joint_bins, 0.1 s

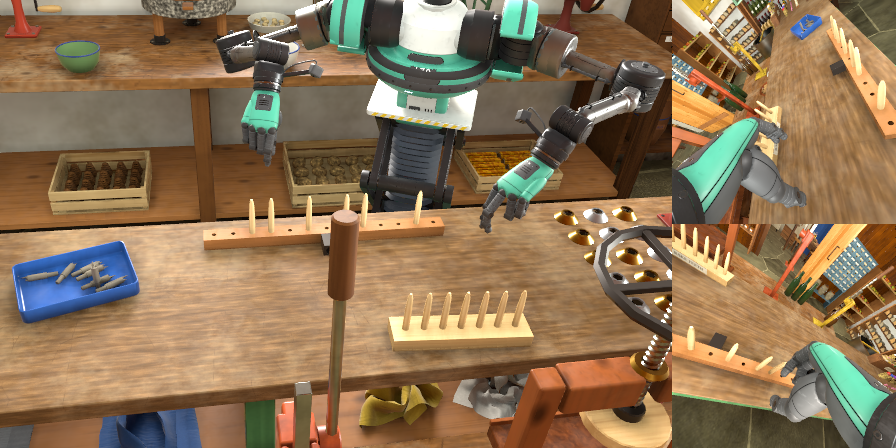R joints 38 65 -19 122 60 -80 30, 490 -276 179, 0 0 -100, 99 14 0, 19, tips 15 23 125, 15 70 125, 6 44 74, -10 41 66, -21 39 59. L joints 89 67 -79 102 95 -58 -13, 537 238 161, -1 1 -100, -71 70 1, 83, tips 15 3 125, 23 -93 127, 6 -96 126, -9 -40 66, -21 -39 60. Torso joints 237. Base. Camera 1671 128 913, -79 -16 -59, -24 97 6

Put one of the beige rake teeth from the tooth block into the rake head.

128 128 128 128 128 128 128 48 128 128 128 128 128 128 128 128 128 128 128 128 128 128 128 129 125 127 124 119 130 142 179 128 126 128 128 131 128 128 131 128 128 128 128 128 128 128 128 128 128 128
